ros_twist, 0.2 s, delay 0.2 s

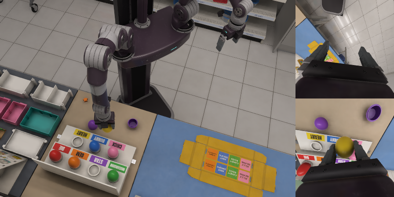R 293 -419 147, 0 1 -100, 49 87 1, 55. L 325 256 424, 0 0 -100, 0 100 0, 94. Base. Camera 850 -556 1405, -41 28 -87, 52 85 3

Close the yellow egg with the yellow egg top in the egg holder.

right_twist: {linear: {x: -0.073, y: -0.227, z: -0.008}, angular: {x: 0.00, y: 0.00, z: 0.00}}
right_gripper: {position: 0.043}
left_twist: {linear: {x: 0.000, y: 0.000, z: 0.000}, angular: {x: 0.00, y: 0.00, z: 0.00}}
left_gripper: {position: 0.094}
cmd_vel: {linear: {x: 0.000, y: 0.000}, angular: {z: 0.00}}
